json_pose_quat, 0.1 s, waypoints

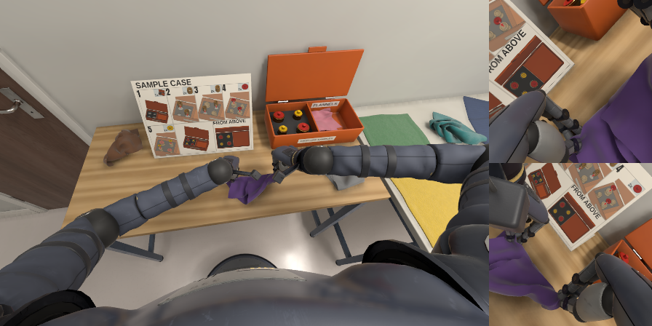R 435 -173 939, 0 0 -100, 94 35 0, 0, tips 15 39 125, 25 46 124, 6 46 126, -10 43 56, -22 42 50. L 470 -16 867, -5 1 -100, -96 27 5, 0, tips 14 -32 124, 25 -48 125, 6 -47 124, -9 -40 60, -21 -40 55. Base. Head -8 58. Camera 117 -9 1526, 52 -7 -85, -14 -99 0
{"right": {"position": [0.435, -0.173, 0.939], "rotation": [0.002, 0.569, 0.822, 0.000], "gripper": 0.000, "thumb": [0.015, 0.039, 0.125], "index": [0.025, 0.046, 0.124], "middle": [0.006, 0.046, 0.126], "ring": [-0.010, 0.043, 0.056], "little": [-0.022, 0.042, 0.050]}, "left": {"position": [0.470, -0.016, 0.867], "rotation": [0.016, 0.605, -0.796, -0.019], "gripper": 0.000, "thumb": [0.014, -0.032, 0.124], "index": [0.025, -0.048, 0.125], "middle": [0.006, -0.047, 0.124], "ring": [-0.009, -0.040, 0.060], "little": [-0.021, -0.040, 0.055]}, "base": [0.000, 0.000, 0.000], "head": [-0.139, 1.013]}

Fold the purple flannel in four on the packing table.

{"right": {"rotation": [0.001, 0.573, 0.819, 0.000], "gripper": 0.001, "thumb": [0.017, 0.062, 0.115], "index": [0.020, 0.037, 0.121], "middle": [0.005, 0.036, 0.119], "little": [-0.021, 0.041, 0.051]}, "left": {"position": [0.467, -0.011, 0.879], "rotation": [0.012, 0.606, -0.795, -0.015], "thumb": [0.020, -0.076, 0.101], "index": [0.016, -0.028, 0.114], "middle": [0.004, -0.028, 0.113], "ring": [-0.009, -0.040, 0.058], "little": [-0.021, -0.040, 0.054]}, "head": [-0.139, 1.002]}
